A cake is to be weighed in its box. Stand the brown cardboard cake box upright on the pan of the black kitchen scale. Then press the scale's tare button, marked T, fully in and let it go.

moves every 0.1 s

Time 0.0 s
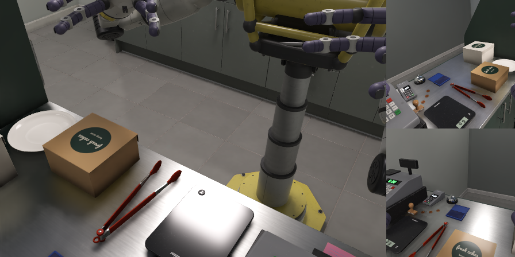C538 R448578459490507401401502510202t529383735i529616735m471616735r471384735e410647620 L569571400402507481483515597202t529617735i529383734m471383734r471617734e644682425

hold
R498505496502501499500
R495512491505504498500
R493523485508507498500
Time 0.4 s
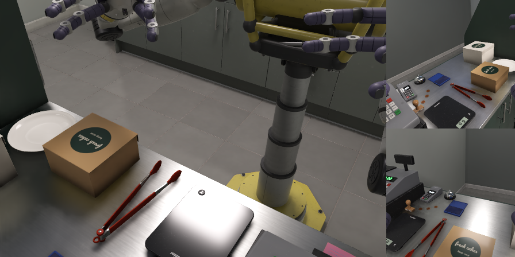C538 R447582456486512402401503514202t529383735i529616735m471616735r471384735e409646617 L569570400402507481483515597202t529617735i529383734m471383734r471617734e644682425

R493532482511509497500
R496538484513510496500
R500541487514511495500
R502543489515511495500e501499450
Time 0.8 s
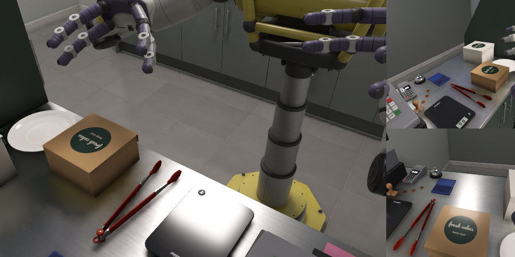C538 R445600450474531409405506529202t529383735i529617735m471617735r471384735e409648600 L569570400402507481483515597202t529617735i529383734m471383734r471617734e644682425

R501543488516511496500e502498449
R498542486516511496500e506499447
R497541484515511495500e509501448
R497539484515511495500e510501450
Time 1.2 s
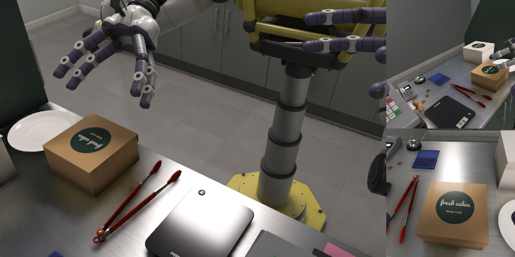C538 R443619444462551422411504546202t529383735i529617735m471617735r471383735e411649580 L569571400402507481483515597202t529617735i529383734m471383734r471617734e644682425

R497538485514510496500e512500454
R497531487512509497500e510500463
R498523491509506497500
R499512495505503498500
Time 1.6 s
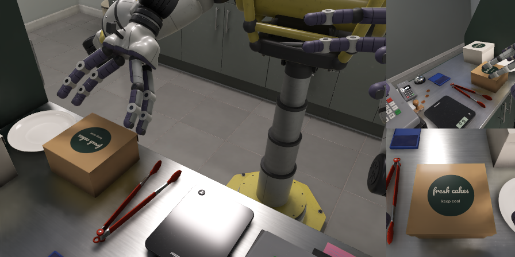C538 R441632440457564436417500556202t529383735i529617735m471617735r471383735e415650565 L569571400402507481483515597202t529617735i529383734m471383734r471617734e644682425

R500505498
hold
hold
R500502500t500501500i500499500m500499500r500501500
R499511498t500505500i500495500m500495500r500505500
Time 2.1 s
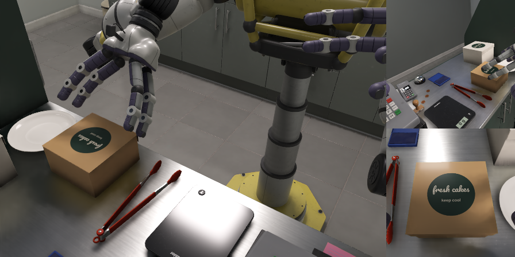C538 R442633440457564436417500556202t529384735i529616735m471616735r471384735e416650563 L569571400402507481483515597202t529617735i529383734m471383734r471617734e644682425

R497521496
R495533493t500504500i500496500m500496500r500504500e503514515
R495539492500500500500t500503500i500496500m500496500r500504500e503515517
R496537493t500503500i500496500m500496500r500504500e503515517
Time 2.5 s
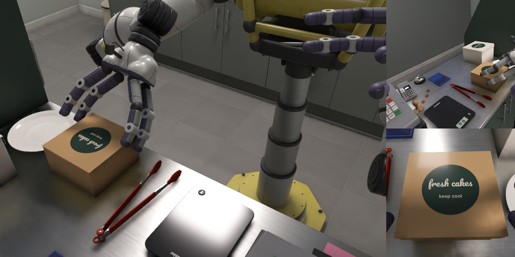C538 R440646437457565437418500557195t529390735i529610735m471610735r471390735e417656569 L569570400402507482483515597202t529617735i529383734m471383734r471617734e644682425

R498531496t500503500i500496500m500496500r500504500e503513515
R499525498t500503500i500496500m500496500r500504500e503510513
R500519500t500503500i500496500m500496500r500504500e502507511
R500510500t500503500i500496500m500496500r500504500
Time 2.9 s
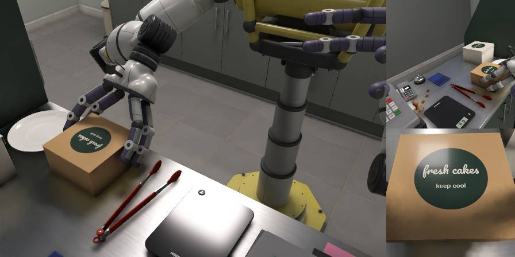C538 R439656436457565437418500557186t529393735i529605735m471605735r471395735e418660574 L569570400402507482483515597202t529617735i529383734m471383734r471617734e644682425

Rt500503499i500497499m500497499r500503499
Rt500503499i500497499m500497499r500503499
Rt500503500i500496500m500496500r500504500
Rt500504500i500495500m500495500r500505500
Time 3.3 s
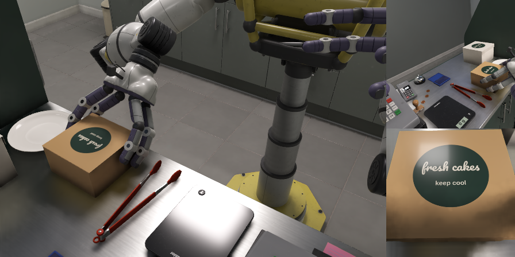C538 R439658436457564437417500556176t529398734i529599734m471599734r471400734e418661575 L569570400402507481483515597202t529617735i529383734m471383734r471617734e644682425

Rt500504500i500495500m500495500r500505500
Rt500504500i500495500m500495500r500505500
R500500500t500504500i500501500m500501500r500500501
Rt500499501i500498501m500498501r500502501
Rt500502501i500493501m500493501r500507501
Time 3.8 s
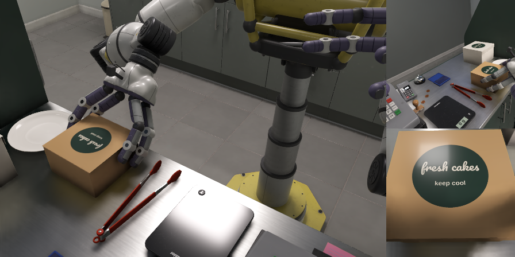C538 R439658436457564437417500556169t529403734i529597734m471597734r471403735e418661575 L569570400402507481483515597202t529617735i529383734m471383734r471617734e644682425

R500498500t500505502i500487502m500487502r500512502
R500491500t500508501i500486501m500486501r500513501
R500482500m500487502
R500475500
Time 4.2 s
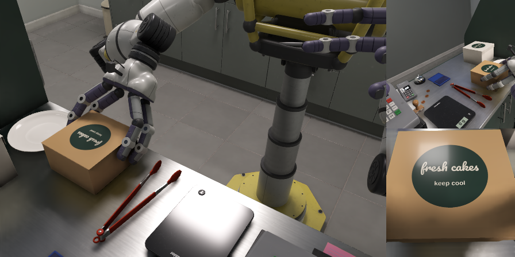C538 R439654436457564437417500556165t529404735i529594735m471594735r471405735e418659573 L569570400402507481483515597202t529617735i529383734m471383734r471617734e644682425

R500472500i500488502r500512502e497486484
R500475499e497486485
R500482499
R500491500
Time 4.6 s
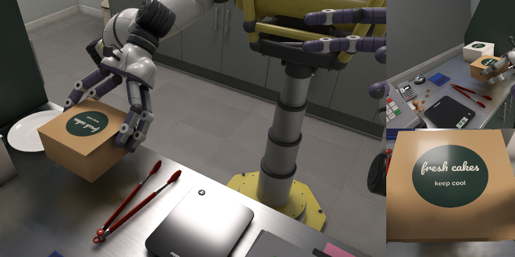C538 R439643436457565437417500556164t529404735i529594735m471594735r471406735e416655567 L569570400402507481483515597202t529617735i529383734m471383734r471617734e644682425

hold
R500500500500500501500
hold
R502500498
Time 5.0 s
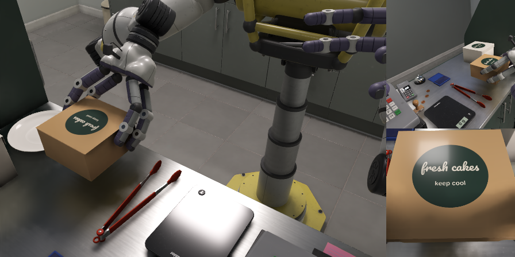C538 R439643436457564437417499556164t529404735i529594735m471594735r471406735e416654567 L569570400402507481483515597202t529617735i529383734m471383734r471617734e644682425

R508499492
R516499485500499500500
R526499477500498500500e512501470
R534500471500497500500e516501463
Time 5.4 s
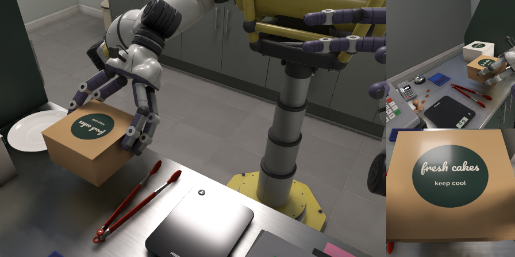C538 R446643429458565436416500555164t529404735i529594735m471594735r471406735e420655558 L569570400402507481483515597202t529617735i529383734m471383734r471617734e644682425

R537499468500497500500e519500460
R538499467499497500500e520500461
R537498467499497500500e520499463
R538499467499496500500e522500465
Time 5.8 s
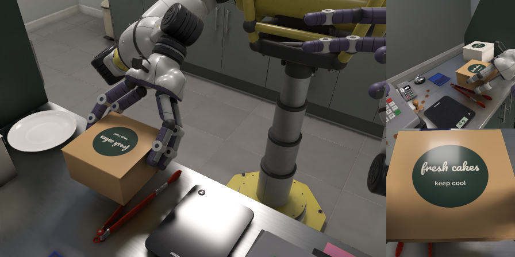C538 R462642415460565435415499552164t529404735i529594735m471594735r471406735e429654540 L569571400402507481483515597202t529617735i529383734m471383734r471617734e644682425

R538499467499496500500e523499467
R538500468499496500500e523498468
R537498467499496500500e523497470
R537499467499496500500e524497471
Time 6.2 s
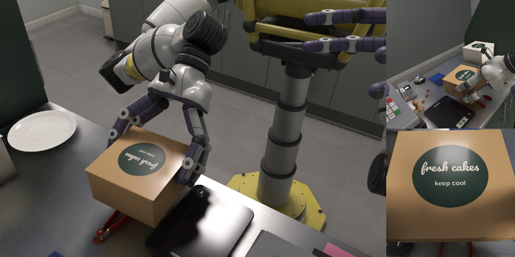C538 R479642400463565434412499548164t529404735i529594735m471594735r471406735e440653524 L569571400402507481483515597202t529617735i529383734m471383734r471617734e644682425

R537498467498496500500e523496473
R537500468498496500500e524497475
R536501468499496499500e524496477
R535502468499496499500e524497479
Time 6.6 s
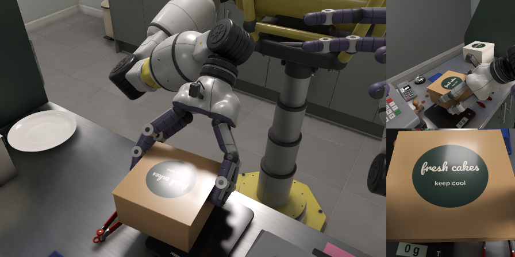C538 R495642385465565432410499545164t529404735i529594735m471594735r471406735e451649511 L569570400402507481483515597202t529617735i529383734m471383734r471617734e644682425

R530509474498496500500e520502486
R523517480498497500500e513508494
R512522489e505513503
R502524497e498516510
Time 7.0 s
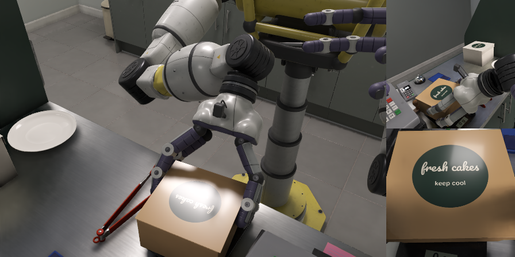C538 R505648375467565431409498542164t529404735i529594735m471594735r471406735e459651505 L569571400402507481483515597202t529617735i529383734m471383734r471617734e644682425

R499520501e495514512
R499513501
R499506501
hold
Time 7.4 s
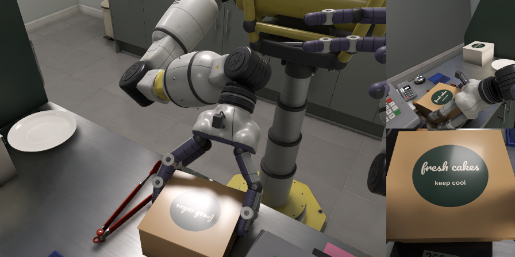C538 R505653376468564430409499542164t530404735i529594735m471594735r471406735e458655508 L569570400402507481483515597202t529617735i529383734m471383734r471617734e644682425

hold
R500502500500499500500
hold
hold
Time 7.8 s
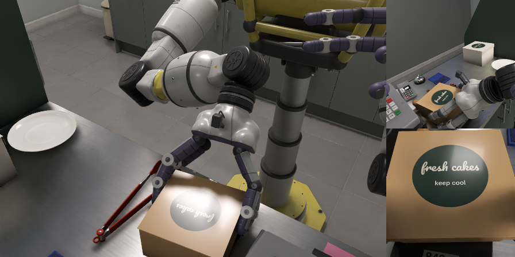C538 R505653376469564430409500541164t529404735i529594735m471594735r471406735e458655509 L569570400402507482483515597202t529617735i529383734m471383734r471617734e644682425

Rt500504501i500491501m500491501r500509501
Rt500501500i500497500m500497500r500503500
Rt500499500i500501500m500501500r500499500
Rt500497500i500503500m500503500r500497500
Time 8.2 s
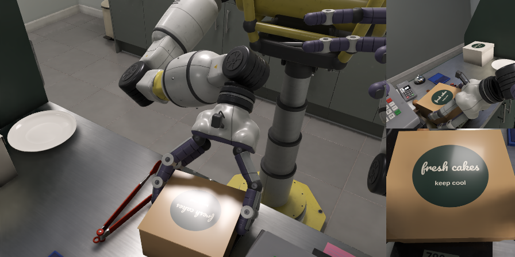C538 R505653376469564430409500541167t529403735i529595735m471595734r471405734e458655509 L569570400402507481483515597202t529617735i529383734m471383734r471617734e644682425

Rt500497500i500503500m500503500r500496500
hold
hold
hold
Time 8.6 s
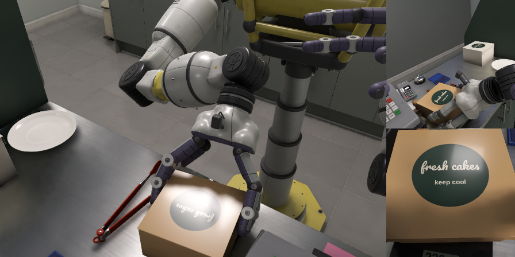C538 R505654376469564430409500541172t529400735i529598735m471598735r471402735e458655509 L569570400402507481483515597202t529617735i529383734m471383734r471617734e644682425

hold
hold
R500500501t500497500i500505500m500505500r500496500
R504497509t500493500i500508500m500508500r500492500
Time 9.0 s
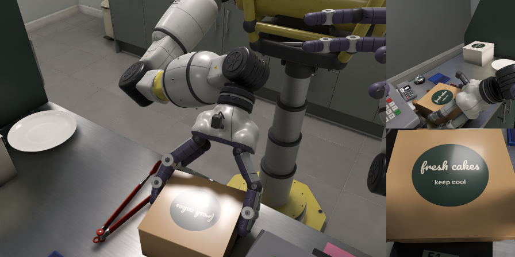C538 R505654376469564430409500541174t529399735i529599735m471599735r471401735e458655509 L569570400402507481483515597202t529617735i529383734m471383734r471617734e644682425

R509494520t500494500
R514491532t500497500i500504500m500504500e499502502
R516490540501501500500e498501502
R515491542503501500500e499501501
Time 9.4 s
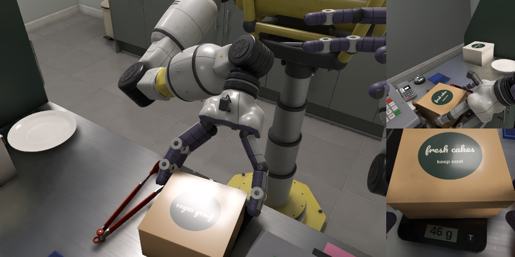C538 R510650389469563429409500540188t529393735i529606735m471607734r471394734e456657511 L569570400402507482483515597202t529617735i529383734m471383734r471617734e644682425

R512492541504501499500e501501500
R506494533505501499500
R501497522505501499500
R499500510
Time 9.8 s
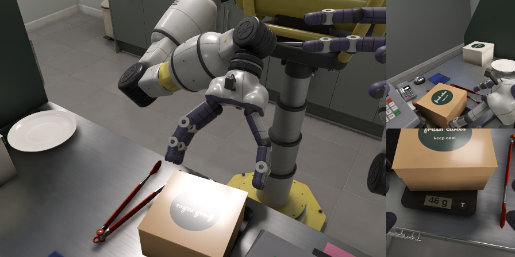C538 R514648403470566431408500540188t529393735i529607735m471607735r471394734e456658512 L569570400402507482483515597202t529617735i529383734m471383734r471617734e644682425

hold
hold
hold
Rt500502501m500499500
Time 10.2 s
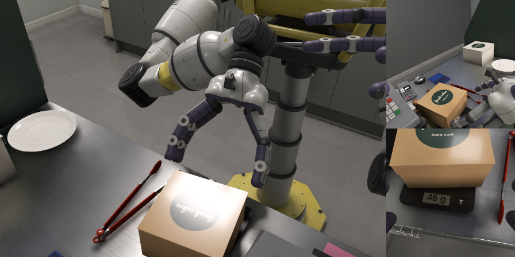C538 R514648404470567433409500541188t529393735i529607735m471607735r471394734e456658512 L569571400402507481483515597202t529617735i529383734m471383734r471617734e644682425

Rt500525509i500490505m500490505r500510505
Rt500572514i500453513m500454513r500539514
Rt500612503i500436515m500436515r500572515
Rt500631473i500421507m500425509r500575509
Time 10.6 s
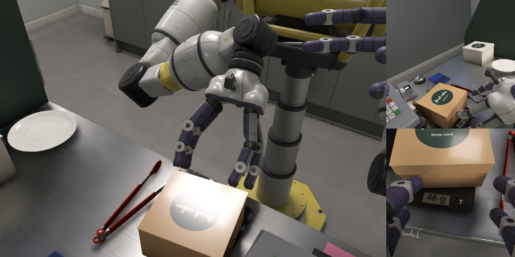C538 R514648404469568433409500541079t529465749i529569747m471569747r471428748e457658511 L569570400402507481483515597202t529617735i529383734m471383734r471617734e644682425

Rt500601459i500442500m500454503r500562499
Rt500551471i500470498m500477500r500528498
Rt500530480i500486499m500489499r500503500
R500500500t497519487i500471494m500489494r500500497
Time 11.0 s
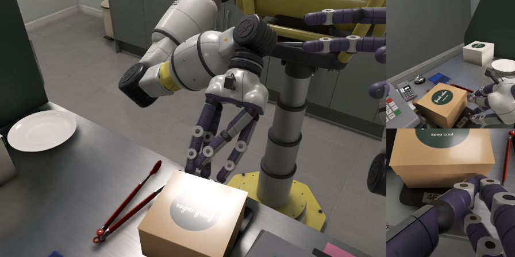C538 R514648404469568433409500541000t529532733i529549752m471524750r471483749e457658511 L569570400402507481483515597202t529617735i529383734m471383734r471617734e644682425

Rt487504493i500464475m500485476r500507477
Rt479479502i500464445m500492447r500507447
Rt477471502i500471430m500506435r500500434
Rt482467505i500477443m500508448r500496448
